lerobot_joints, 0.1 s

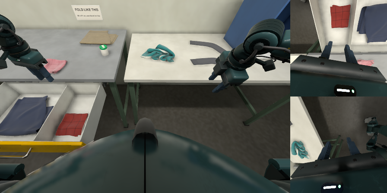R joints 101 68 -98 121 -96 82 -36, 424 -282 1004, 22 0 -98, -98 1 -22, 50. L joints 94 69 -92 86 -88 91 3, 471 440 993, 0 -1 -100, 25 97 0, 40. Torso joints 410. Base. Head 0 52. Camera 101 0 1331, 62 0 -79, 0 -100 0
{"right_j1.pos": 100.8, "right_j2.pos": 67.8, "right_j3.pos": -98.3, "right_j4.pos": 120.9, "right_j5.pos": -95.7, "right_j6.pos": 82.0, "right_j7.pos": -36.1, "right_grip.pos": 46, "left_j1.pos": 93.8, "left_j2.pos": 68.7, "left_j3.pos": -92.4, "left_j4.pos": 85.9, "left_j5.pos": -88.4, "left_j6.pos": 91.1, "left_j7.pos": 2.8, "left_grip.pos": 36, "t1.pos": 409.9, "forward.pos": 0.0, "left.pos": 0.0, "turn_left.pos": 0.0, "pan.pos": -0.1, "tilt.pos": 52.0}

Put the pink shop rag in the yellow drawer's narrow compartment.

{"right_j1.pos": 100.7, "right_j2.pos": 67.7, "right_j3.pos": -98.3, "right_j4.pos": 120.8, "right_j5.pos": -95.7, "right_j6.pos": 82.0, "right_j7.pos": -36.1, "right_grip.pos": 46, "left_j1.pos": 93.7, "left_j2.pos": 68.6, "left_j3.pos": -92.4, "left_j4.pos": 85.8, "left_j5.pos": -88.4, "left_j6.pos": 91.1, "left_j7.pos": 2.8, "left_grip.pos": 36, "t1.pos": 409.9, "forward.pos": 29.3, "left.pos": -4.3, "turn_left.pos": 1.2, "pan.pos": -0.1, "tilt.pos": 52.1}
